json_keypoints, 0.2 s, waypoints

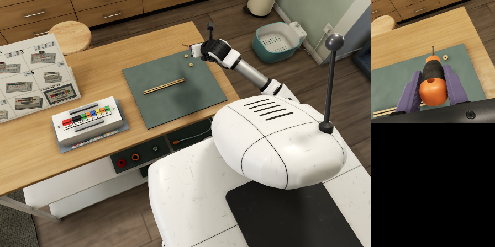R 771 -197 218, 73 0 -68, -4 -100 -5, 31. Base. Camera 74 230 1118, 38 -24 -89, -40 -91 8
{"arm": {"points": [682.9, -197.9, 300.0, 771.5, -172.0, 219.3, 769.6, -222.9, 217.0]}, "base": [0.0, 0.0, 0.000]}

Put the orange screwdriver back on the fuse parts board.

{"arm": {"points": [688.5, -254.0, 257.2, 781.8, -232.7, 181.9, 781.4, -274.0, 181.1]}, "base": [-0.1, 0.0, 0.000]}
